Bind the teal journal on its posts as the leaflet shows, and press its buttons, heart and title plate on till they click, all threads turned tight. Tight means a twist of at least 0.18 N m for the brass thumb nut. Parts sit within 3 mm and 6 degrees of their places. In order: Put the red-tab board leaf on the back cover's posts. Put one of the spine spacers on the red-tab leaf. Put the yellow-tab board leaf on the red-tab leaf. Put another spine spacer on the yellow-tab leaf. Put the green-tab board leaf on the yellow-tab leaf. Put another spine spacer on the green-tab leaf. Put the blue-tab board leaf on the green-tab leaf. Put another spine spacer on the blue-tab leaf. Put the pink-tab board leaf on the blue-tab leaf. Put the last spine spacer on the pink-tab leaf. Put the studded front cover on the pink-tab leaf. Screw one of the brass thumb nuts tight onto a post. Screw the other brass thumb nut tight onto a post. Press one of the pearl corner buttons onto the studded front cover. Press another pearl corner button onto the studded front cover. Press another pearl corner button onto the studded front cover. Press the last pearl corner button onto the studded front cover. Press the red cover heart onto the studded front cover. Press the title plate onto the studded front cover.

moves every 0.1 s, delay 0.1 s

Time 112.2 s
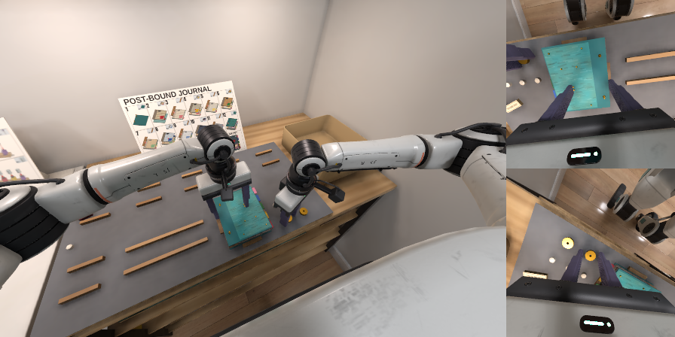C547 R529629315500600500431500428037e603553310 L484622319503600501409503459087e420556275

R500499500500500500479 L500500500500500500511
hold
R500500500
hold
hold
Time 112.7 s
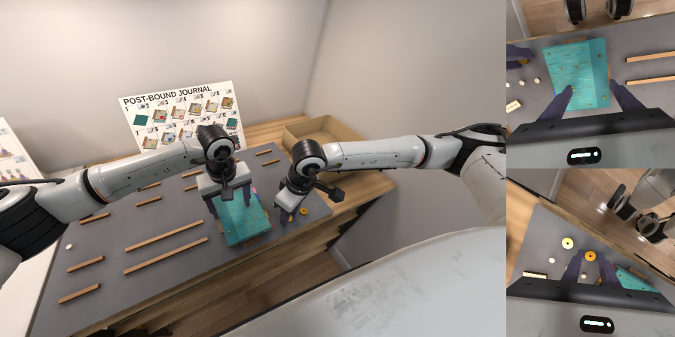C547 R529629315500600500431500428023e603553310 L484622319503600501409503459098e420555275

hold
hold
R500500500500500500492
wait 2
R500489500 L498489500
R500477500 L494479499500500500460
R497469499500498500500 L480482495500500501460
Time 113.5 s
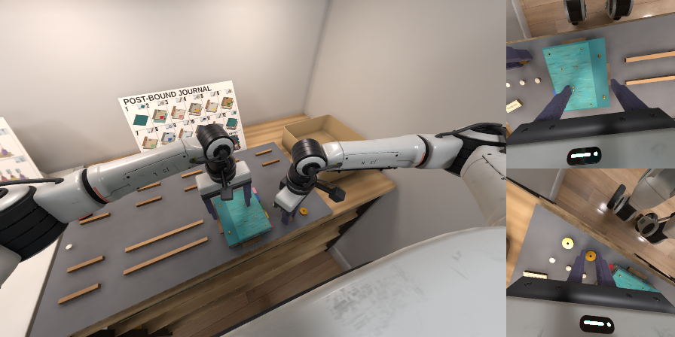C547 R529626315500600500431500427023e604551310 L483619319503600501409503459098e419553275

R493470498500496500500 L465491491500500501460
R484480496500493499500 L455497490500500500460
R474492493499489499500 L451500489499500500460
R464498490499484500500 L450501489499500500467
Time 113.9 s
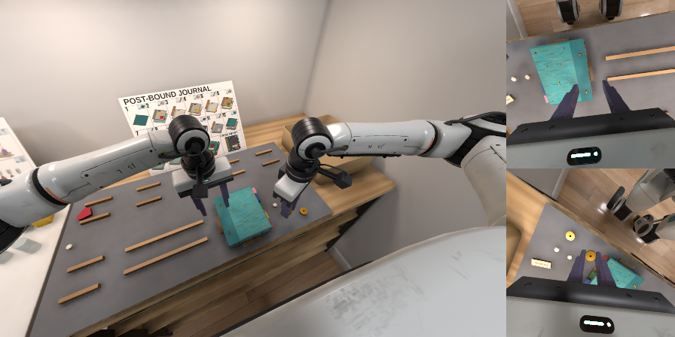C547 R524615314500600500438500422023e597549315 L467615315502600502409503459058e403552267

R457500487500480500500 L450501489
R454500486501479501500 L450501488
R453499487500478501500 L450501488499500501500
R453499487500478501500 L450501489
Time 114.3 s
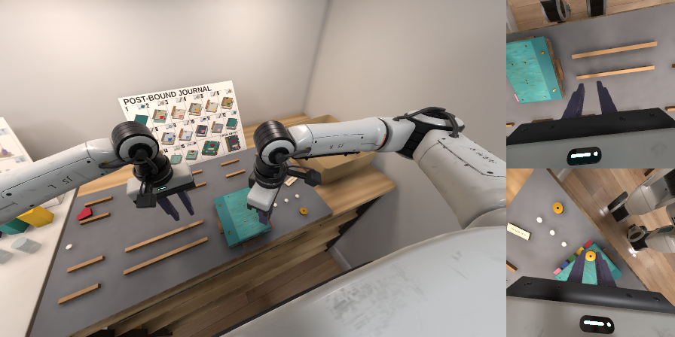C547 R508615309501600500460500408023e581551321 L447616311502600502409503459025e392551257

R454500487500479501500 L450501489
R458501488500481501500 L450501488
R463502489500483501500 L450501488
R472504492500487501500 L450501489499500501500
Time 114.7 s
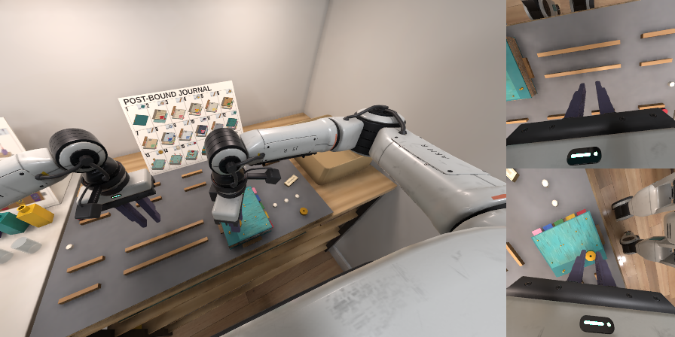C547 R486615302501600499495500400023e555552324 L422616305502600501409502459025e378549239

R482505495501492500500 L450501489
R491504497501496500500 L450501489
L450501488500500501500
L450501488
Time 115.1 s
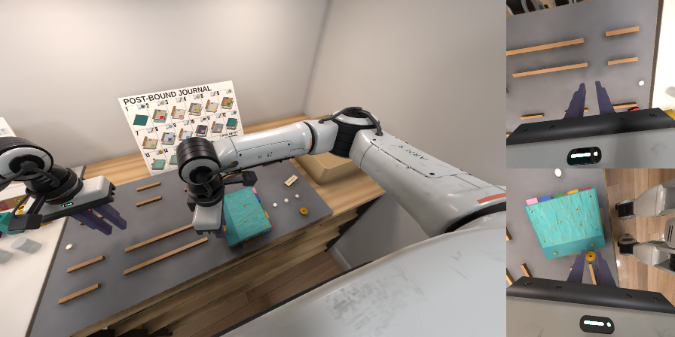C547 R479617300501600501506500400023e549552323 L400617299501600500409501459025e373548227

L451501489
L452501490
L454500490
L463500491
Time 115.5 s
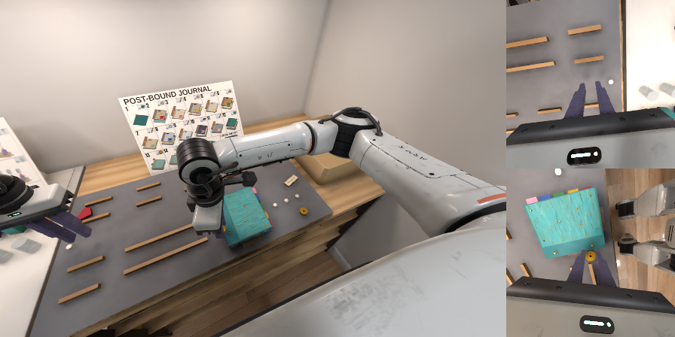C547 R479617300501600500506500400023e550552323 L381617295501600500409501459025e371547220

L475501494500500502500
L487501497
hold
hold
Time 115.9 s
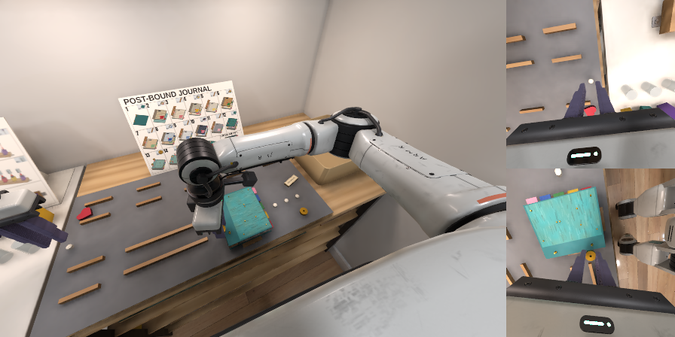C547 R479617300501600500506500400023e550552323 L368617292500600500409500459025e371546217

hold
hold
hold
L501500501
hold
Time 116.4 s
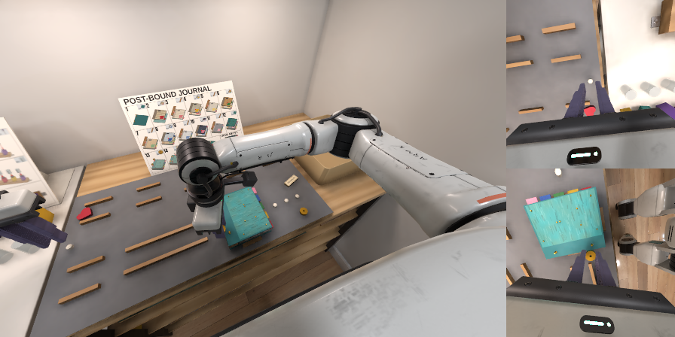C547 R479617300501600500506500400023e550552323 L369617292499600500409500459025e371546217

hold
hold
R506501501499496500500
R512502501499492500500
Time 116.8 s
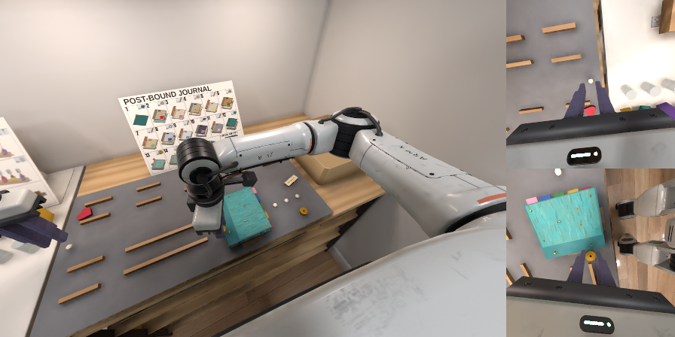C547 R480617300501600500508500400023e551552324 L369617292499600500409500459025e371546217

R512502500500492501500
R510501500500493500500
R506501500
R502501500500499500500
